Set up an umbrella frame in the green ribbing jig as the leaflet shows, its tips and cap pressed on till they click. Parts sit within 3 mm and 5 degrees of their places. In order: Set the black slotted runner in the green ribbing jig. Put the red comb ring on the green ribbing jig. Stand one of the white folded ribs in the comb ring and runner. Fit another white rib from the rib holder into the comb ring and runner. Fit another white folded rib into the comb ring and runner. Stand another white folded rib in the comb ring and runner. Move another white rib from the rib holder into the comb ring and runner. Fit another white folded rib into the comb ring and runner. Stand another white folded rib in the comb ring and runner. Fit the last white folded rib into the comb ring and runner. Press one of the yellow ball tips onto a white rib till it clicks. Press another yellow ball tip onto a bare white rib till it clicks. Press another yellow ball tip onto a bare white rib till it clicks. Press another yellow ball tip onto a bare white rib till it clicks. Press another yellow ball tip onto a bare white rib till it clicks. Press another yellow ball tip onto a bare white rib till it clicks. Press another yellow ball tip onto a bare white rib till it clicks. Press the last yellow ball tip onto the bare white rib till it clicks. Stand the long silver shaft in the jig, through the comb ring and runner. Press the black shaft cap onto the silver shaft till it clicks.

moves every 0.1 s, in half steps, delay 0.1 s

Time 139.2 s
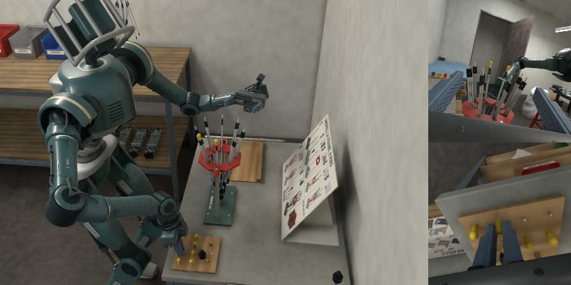C535 R466781492520598497512500599010e399695456 L516701589458478412410500543100e469736653

R522394524505502504500
R531382529506500505500
R533378533506500505500e531456505
R534376535505500506500
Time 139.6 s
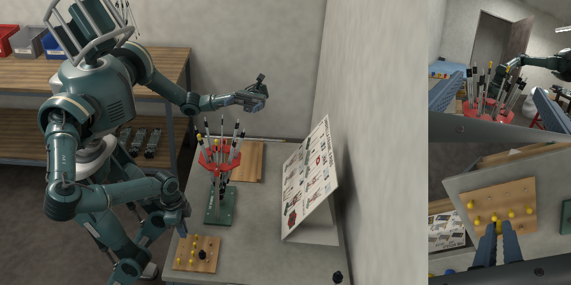C535 R470761496519598500513497599010e400688456 L516701589458478412410500543100e469736653

R536376536505500506500
R536378536506500505500
R534378535506500505500
R536380536506500505500
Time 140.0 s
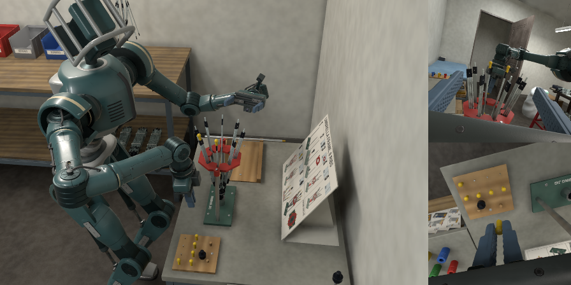C535 R478735503515599505513493599010e408679458 L516701589458478412410500543100e469736653

R541382539506500505500e555446533
R549386545506500505500
R559394552506500505500
R571410562506500505500
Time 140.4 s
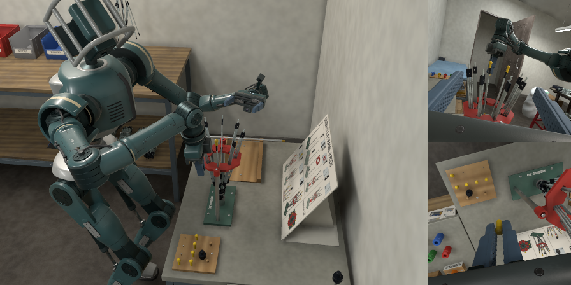C535 R486709512511599510513489599010e420669465 L516701589458478412410500543100e469736653

R581424569506500505500
R589442574506500505500
R594458575506502505500
R573490563505502504500
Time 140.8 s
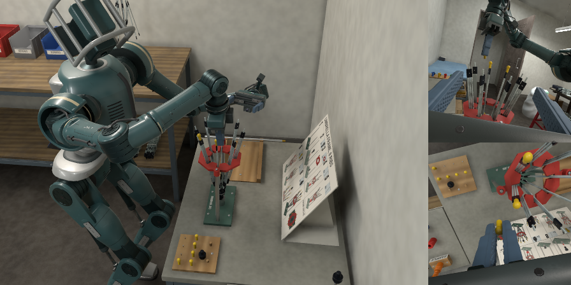C535 R502693526507599515513484598010e437661481 L516701589458478412410500543100e469736653

R544516544
R518530523501500498500
R503526510
R499518502
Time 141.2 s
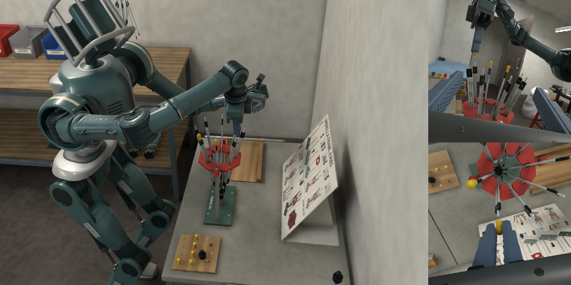C535 R513693536505598517514482597010e446660494 L516701589458478412410500543100e469736653

hold
hold
hold
R500502497
R498506496
